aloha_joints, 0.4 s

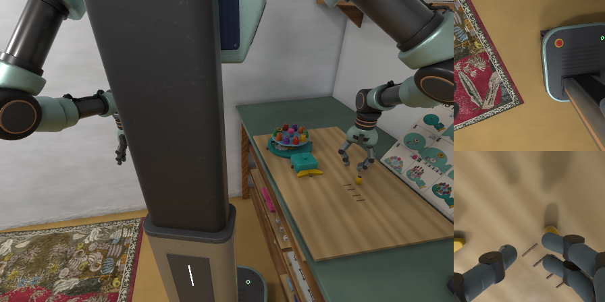R joints -33 51 98 47 -63 120, 260 -477 87, 0 0 -100, -38 -92 0, 22, tips 0 -20 146, 12 19 147, -12 20 147. L joints -48 16 127 11 -77 90, 159 281 111, 0 0 -100, -17 -99 0, 126, tips 0 75 145, 12 -74 147, -12 -74 147. Torso joints 919. Base. Camera -497 -170 608, 83 16 -54, 16 -99 -4
[-0.844, 0.286, 2.213, 0.193, -1.350, 1.577, 1.00, 0.000, 0.075, 0.145, 0.012, -0.074, 0.147, -0.012, -0.074, 0.147, -0.570, 0.897, 1.718, 0.827, -1.094, 2.096, 0.18, 0.000, -0.020, 0.146, 0.012, 0.019, 0.147, -0.012, 0.020, 0.147, 0.919, 0.000, 0.000, 0.000]

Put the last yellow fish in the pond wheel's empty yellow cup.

[-0.844, 0.286, 2.213, 0.192, -1.350, 1.577, 1.00, 0.000, 0.075, 0.145, 0.012, -0.074, 0.147, -0.012, -0.074, 0.147, -0.619, 0.949, 1.661, 0.899, -1.004, 2.144, 0.18, 0.000, -0.020, 0.146, 0.012, 0.020, 0.147, -0.012, 0.020, 0.147, 0.919, 0.000, 0.000, 0.000]
